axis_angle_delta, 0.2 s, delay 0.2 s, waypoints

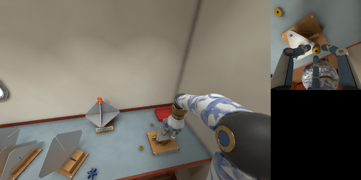R 443 6 111, 0 -1 -100, -64 -77 0, 34, tips 0 -25 147, 22 12 147, -22 13 147. Base. Camera 28 165 668, 83 13 -54, 16 -99 0

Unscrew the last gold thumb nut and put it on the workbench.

position: 0.0 0.0 0.0; rotation: 0.00 -0.01 -1.00 31.1; gripper: 3.4; thumb: 0.0 0.1 0.0; index: -0.1 0.1 -0.1; middle: 0.1 0.1 0.0
base: 0.1 0.0 0.0
